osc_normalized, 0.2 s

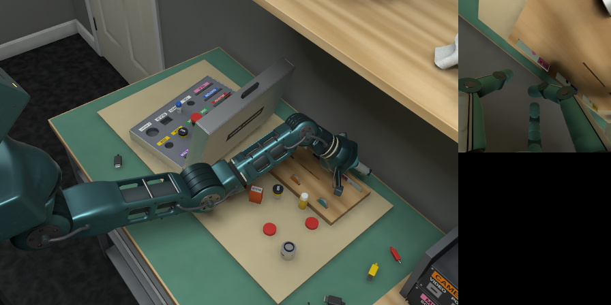R 811 -92 951, 58 13 -81, -30 95 -6, 44, tips 0 -46 152, -2 -1 144, -37 21 153. Base. Camera 92 -593 1900, 38 55 -75, 83 -55 1

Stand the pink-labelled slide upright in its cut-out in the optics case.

[0.001, -0.075, -0.072, -0.183, 0.085, 0.182, 0.36, 0.000, 0.000, 0.000, 0.000, 0.000, 0.000, -0.009, 0.002, 0.000, 0.000, 0.000, 0.000]
